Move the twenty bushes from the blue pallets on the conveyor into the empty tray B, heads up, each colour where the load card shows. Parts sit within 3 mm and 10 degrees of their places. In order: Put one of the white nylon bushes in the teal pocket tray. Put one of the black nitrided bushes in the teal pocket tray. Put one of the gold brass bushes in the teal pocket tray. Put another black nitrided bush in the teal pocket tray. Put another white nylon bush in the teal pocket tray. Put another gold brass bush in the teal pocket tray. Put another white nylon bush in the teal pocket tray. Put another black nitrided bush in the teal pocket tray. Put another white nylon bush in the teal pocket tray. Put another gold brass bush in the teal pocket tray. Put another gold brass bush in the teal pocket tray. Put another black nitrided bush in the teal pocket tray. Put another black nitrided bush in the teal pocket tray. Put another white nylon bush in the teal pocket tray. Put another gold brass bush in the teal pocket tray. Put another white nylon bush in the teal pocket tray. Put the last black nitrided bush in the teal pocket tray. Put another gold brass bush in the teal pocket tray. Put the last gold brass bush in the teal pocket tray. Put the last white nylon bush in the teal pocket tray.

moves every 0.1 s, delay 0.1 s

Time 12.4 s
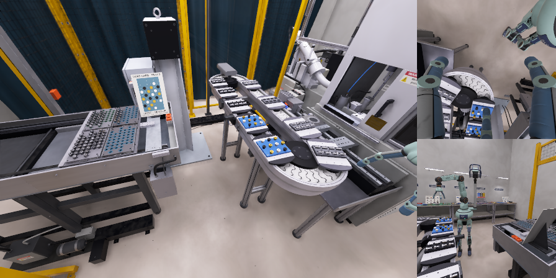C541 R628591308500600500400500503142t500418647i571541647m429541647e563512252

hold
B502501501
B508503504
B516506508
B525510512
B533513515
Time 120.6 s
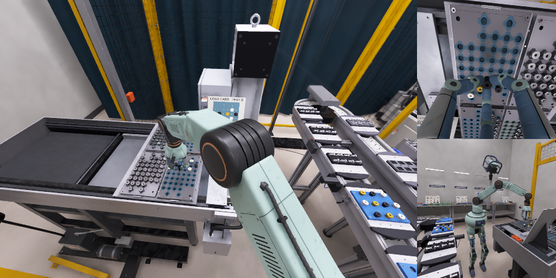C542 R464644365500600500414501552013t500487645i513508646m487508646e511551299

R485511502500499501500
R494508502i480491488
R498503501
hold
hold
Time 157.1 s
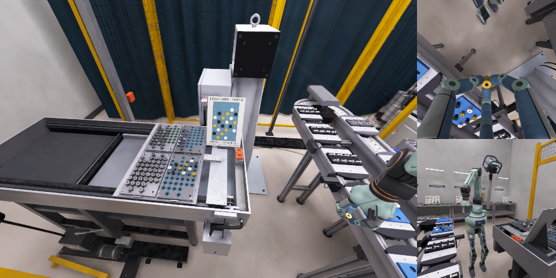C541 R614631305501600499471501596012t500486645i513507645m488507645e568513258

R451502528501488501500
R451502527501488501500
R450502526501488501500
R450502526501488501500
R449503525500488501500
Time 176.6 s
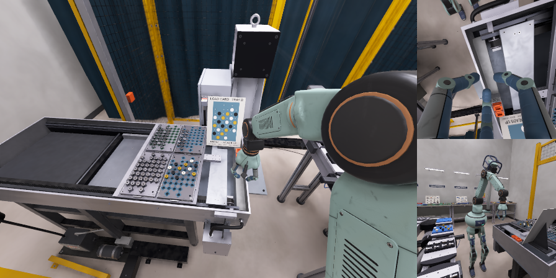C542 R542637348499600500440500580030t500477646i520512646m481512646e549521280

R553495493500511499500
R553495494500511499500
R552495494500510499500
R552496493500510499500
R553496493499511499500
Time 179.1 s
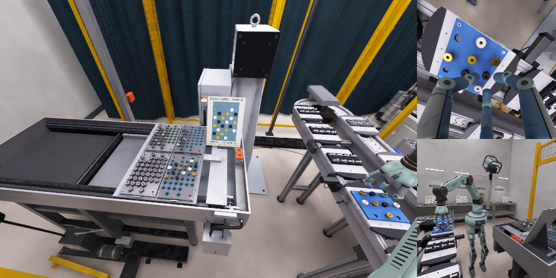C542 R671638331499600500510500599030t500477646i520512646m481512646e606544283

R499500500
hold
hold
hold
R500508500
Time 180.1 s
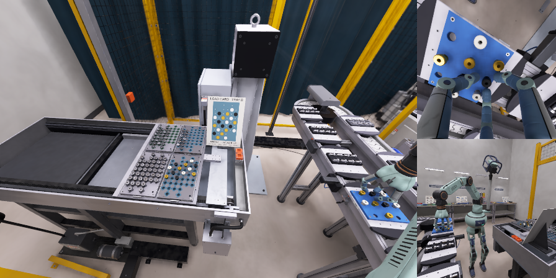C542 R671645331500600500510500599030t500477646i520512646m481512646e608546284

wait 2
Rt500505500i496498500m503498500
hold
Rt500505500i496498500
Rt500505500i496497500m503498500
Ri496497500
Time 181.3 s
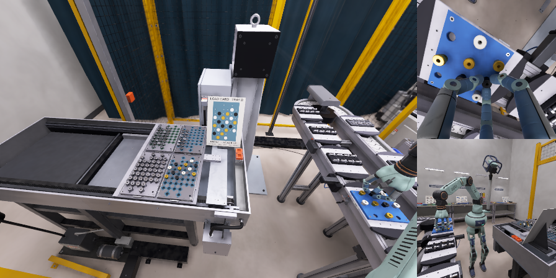C541 R671645331500600500510500599015t500486646i513508646m486508646e608547284

R500498500i489493494
R500495500i488493494
R500489500t500510495i488493493m512493493
R500484500
R494481501
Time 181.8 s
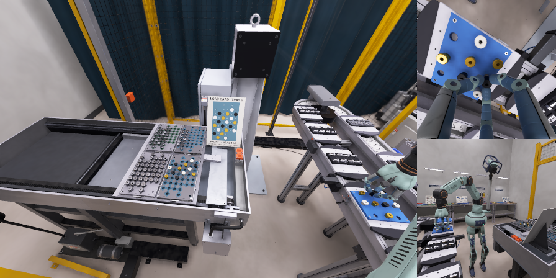C542 R671642331500600500510500599014t500486646i513507646m486508645e607546283

R484480502500499500500
R472482504500498500500
R461487505500497500500
R453491506500496500500
R449494506500495500500t500512494i485492491m515492492
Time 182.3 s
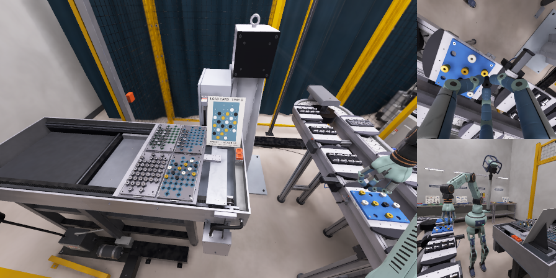C542 R657633333500600500506500600014t500486646i513507646m486508645e598536281

R448496507499494501500t500513493i483491490m517491490
R447497507499493501500t500515492i482490488m518490489
R447498507500493501500
R446499507500493501500i481490488
R447499507500492501500m519489488
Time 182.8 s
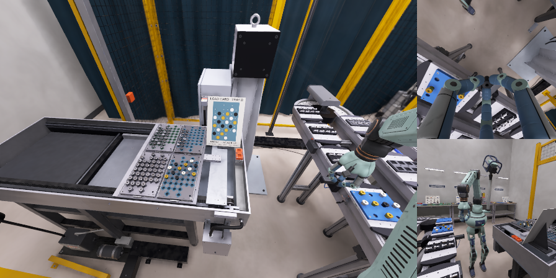C542 R628631337500600500495500600013t500487645i513507645m486508645e582526279

R447500507500492501500
R447501507500492501500
R447502507500491500500
R447502507500491500500
R446502507500491501500
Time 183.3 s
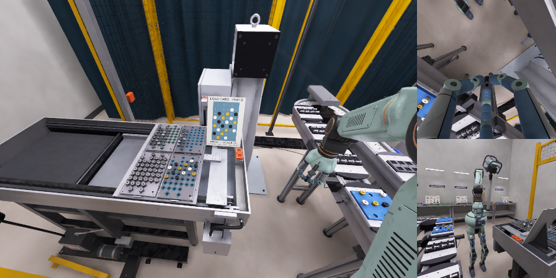C541 R599632341501600500479500598013t500487645i512507645m486508645e569521276

R447502507500491501500
R447503507500491501500
R447504507500491501500
R447504507500491501500
R446504507500491501500
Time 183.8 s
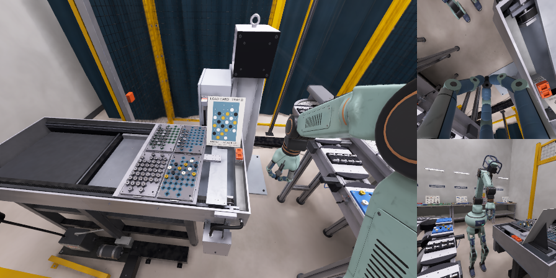C541 R570634345501600500462501593013t500487645i512507645m486508645e558519276

R446504507500491501500
R447504508500491501500
R448504508500491501500
R448505507500491501500
R448505507500492501500
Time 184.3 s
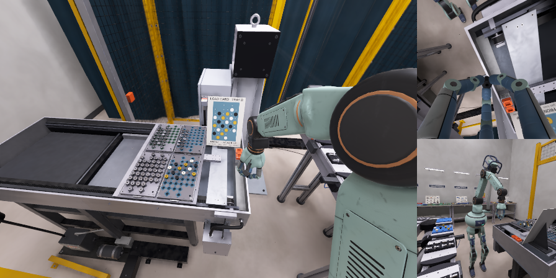C542 R540636349501600500447501585013t500487645i512507645m486508645e549521279

R447506507500492501500
R447505507500492501500
R447506507500492501500
R448506507501493501500
R448506507501494501500i481492489m520490488
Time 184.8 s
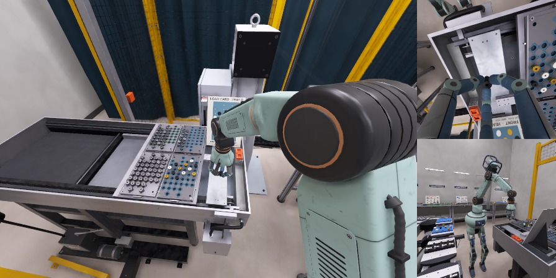C541 R511639353501600499435501576013t500487645i512507645m486508645e537526286

R447506507500494501500
R450508507500494501500
R453509506500495501500
R460509505500496501500
R467509505
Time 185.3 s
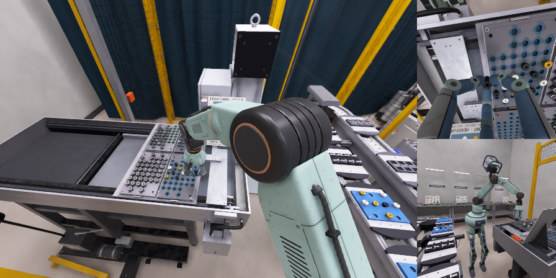C542 R484643356500600499427501569013t500487645i513507645m486509645e524535292

R477510503501498500500t500511494i484493491m516491490
R486511501t500509495i486495493m514492492
R494508501t500509496i487495494m513493493
R499504501500500501500i486495493m514493492
hold
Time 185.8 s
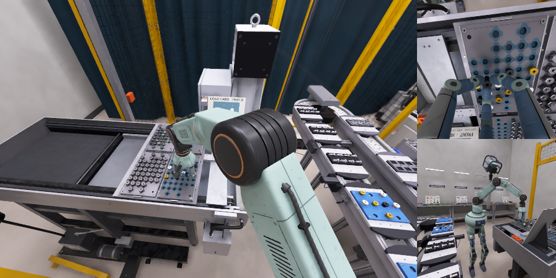C541 R475648358501600500426500567014t500487646i513508646m486508645e517542295

hold
Ri487495493m513493493
R500503499t500508496
R501509499i488495494m512494494
R501512499
R500512500
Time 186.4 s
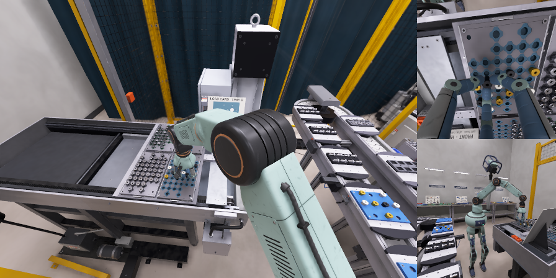C541 R475650358500600500426500567014t500487646i513508646m486509645e516542296

R500510500t500507496
R500508500
R500505500
Rt500508496m513493493
Rt500509496i486494493
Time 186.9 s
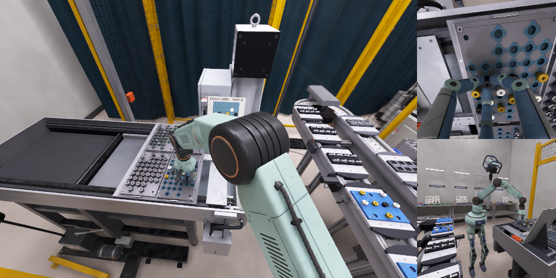C542 R475655357500600500426500567014t500487645i513508646m486509646e516545297

R500500500m514492492
hold
R500501500t500505498i493497497m507496497
R501503500t500500499i500500501m501500500
R501504500t500498500i502501500m498501500
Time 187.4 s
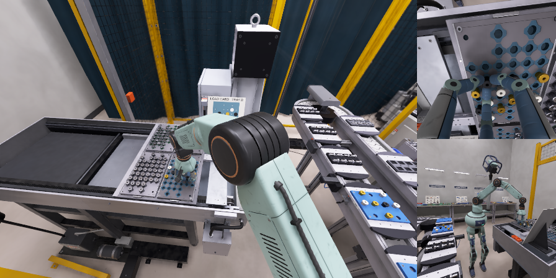C541 R475655358500600500426500567014t500487646i513508646m486509646e516545297

Rt500496500i503502500m497502500
R500499500t500493500i505503499m495503500
R500495500t500493501i505503500m495503501
R500489500m498501500
R500484500
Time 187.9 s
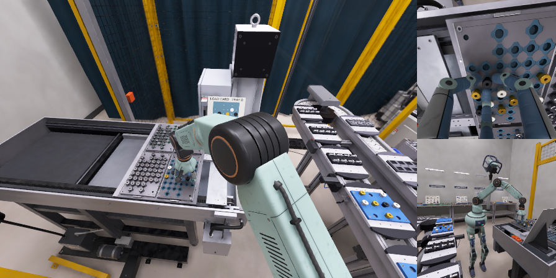C542 R476655357500600500426500567027t500479646i518511646m481512646e516545297

R507483498
R518483496500501500500
R531485494500503500500
R540488493500504500500m500500501
R546490492500504500500
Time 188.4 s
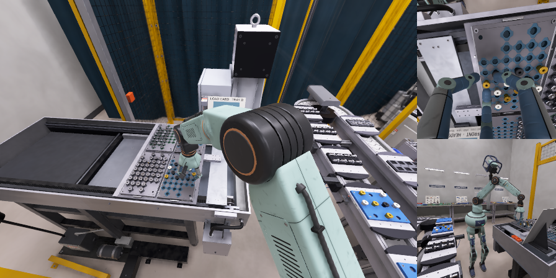C541 R483646356500600500427500568029t500478647i520512646m480512646e521537293

R548491490499504499500
R550492490499505499500
R551493490500506500500
R551493490500507500500
R552493490499507499500
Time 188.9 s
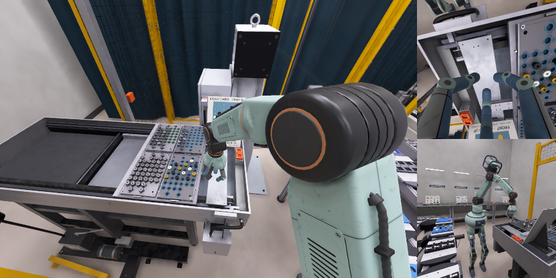C542 R510642351499600500433499575030t500478647i520512646m480512647e536527286

R551493491499507499500
R551493491500507499500
R551494490500507499500
R552494490499507499500
R551494491499508499500
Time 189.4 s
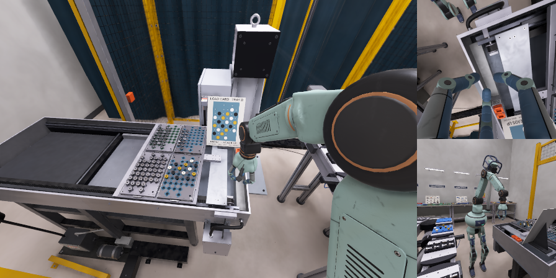C541 R538638345499600500444499583030t500477647i520512646m480512647e548520278

R551494491500508499500
R551494490500508499500
R551495490500508499500
R552495490500508499500
R552495490499508499500
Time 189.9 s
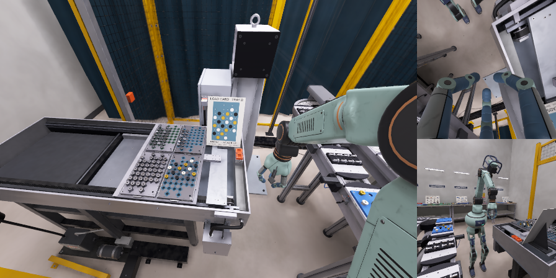C541 R566635339499600500457499590030t500477647i520512646m480512647e556517273

R551496490499508499500
R551496491500508499500
R552497491500508499500
R552497491500507499500
R551498491499507499500
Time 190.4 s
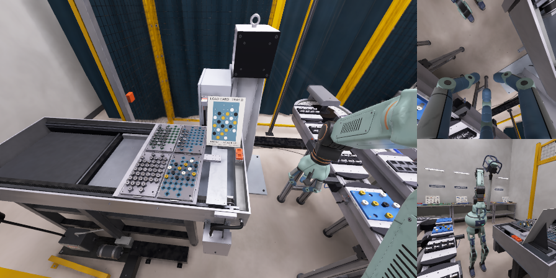C541 R595632333499600500471499596030t500477647i520512646m480512647e565518271

R551498491499507499500
R552500490500507499500
R552500490500507499500
R552502490500506499500
R551503490500505499500
